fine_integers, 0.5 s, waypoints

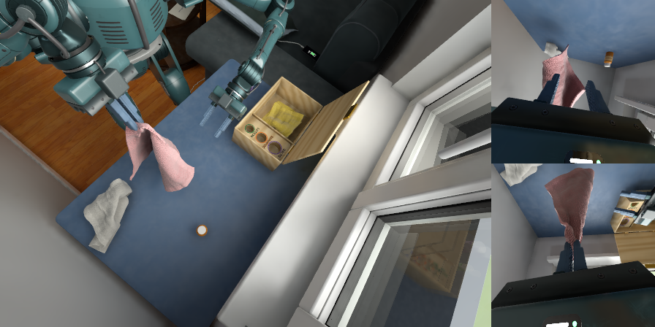R 424 -167 1149, 42 10 -90, -36 93 -7, 4. L 432 21 923, 18 -86 -47, 98 21 0, 50. Base. Camera 693 -198 1576, -15 33 -93, 64 75 17
42426,-16695,114891,-5222,26443,169,432,43195,2072,92257,13649,16906,-8170,5014,0,0,0

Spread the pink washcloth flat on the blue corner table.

42418,-16684,114894,-5254,26433,160,0,43195,2083,92257,13650,16907,-8166,5014,-2,11,1
